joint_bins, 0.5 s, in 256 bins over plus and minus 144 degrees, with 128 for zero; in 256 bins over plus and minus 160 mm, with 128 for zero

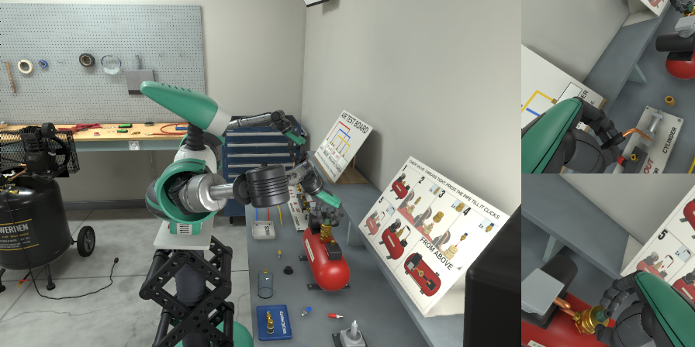R joints 122 41 -116 118 -112 67 -96, 485 -92 225, -2 1 -100, 100 -3 -2, 23, tips 15 27 125, 24 66 125, 6 66 125, -10 41 61, -22 40 56. L joints 85 91 -64 113 101 -68 -7, 443 350 302, 1 0 -100, -87 50 0, 8, tips 15 -35 123, 24 -58 126, 6 -58 125, -10 -43 56, -22 -42 51. Torso joints 299. Base. Camera 184 -1119 818, 6 93 -37, 100 -6 0

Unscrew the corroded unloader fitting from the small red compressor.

124 109 130 108 146 156 173 62 128 128 128 128 128 128 128 128 128 128 128 129 128 128 130 128 128 128 128 128 128 128 0 128 128 128 128 128 128 128 128 128 128 128 128 128 128 128 129 128 128 128
